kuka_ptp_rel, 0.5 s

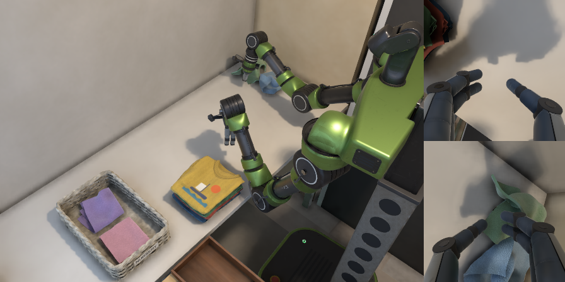R joints 12 44 72 14 -114 57, 742 -376 879, 37 -39 -84, 30 -80 51, 20, tips 0 -19 146, 12 18 147, -12 18 147. L joints -16 20 121 21 -105 160, 520 52 907, 0 0 -100, 66 -75 0, 37, tips 0 27 146, 12 -27 147, -12 -27 147. Torso joints 482. Base. Camera -140 978 2050, 44 -54 -72, -77 -64 1

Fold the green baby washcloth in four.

R: PTP_REL {A1 -3.16, A2 -1.21, A3 2.29, A4 -10.69, A5 -0.44, A6 -15.40}
R: GRIP(26.1)
R: SET_thumb({thumb_x 0.0, thumb_y -3.0, thumb_z 0.1})
R: SET_index({index_x 0.0, index_y 1.8, index_z 0.0})
R: SET_middle({middle_x 0.0, middle_y 1.8, middle_z 0.0})
L: GRIP(37.3)
